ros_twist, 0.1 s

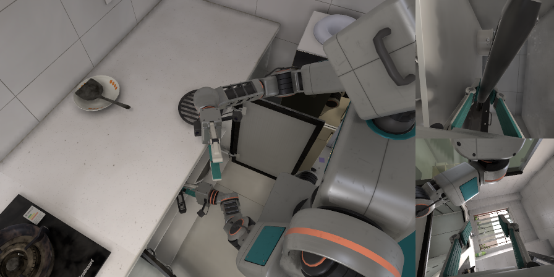R 396 166 630, -56 81 18, 7 -17 98, 70. L 635 115 104, 98 12 -16, 18 -19 97, 22. Camera 241 464 1333, 26 -44 -86, -88 -47 -3

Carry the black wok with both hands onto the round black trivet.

right_twist: {linear: {x: -0.003, y: 0.014, z: 0.001}, angular: {x: 0.09, y: 0.16, z: -0.04}}
right_gripper: {position: 0.070}
left_twist: {linear: {x: 0.003, y: 0.009, z: 0.000}, angular: {x: 0.00, y: 0.01, z: -0.04}}
left_gripper: {position: 0.000}
